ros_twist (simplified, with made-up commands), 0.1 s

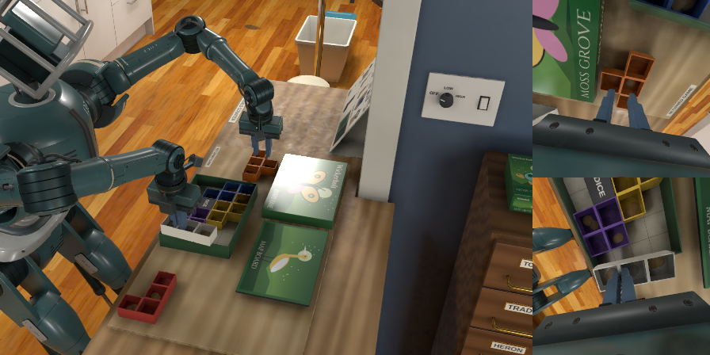R 391 -56 88, 2 14 -99, 100 -10 0, 4. L 490 315 76, 0 19 -98, -100 -1 0, 24. Base. Camera 846 -1043 992, -20 79 -58, 97 25 1

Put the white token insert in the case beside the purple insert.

right_twist: {linear: {x: -0.032, y: 0.049, z: -0.013}, angular: {x: 0.02, y: 0.01, z: 0.25}}
right_gripper: {position: 0.000}
left_twist: {linear: {x: 0.000, y: 0.000, z: 0.000}, angular: {x: 0.00, y: 0.00, z: 0.00}}
left_gripper: {position: 0.024}
cmd_vel: {linear: {x: 0.000, y: 0.000}, angular: {z: 0.00}}
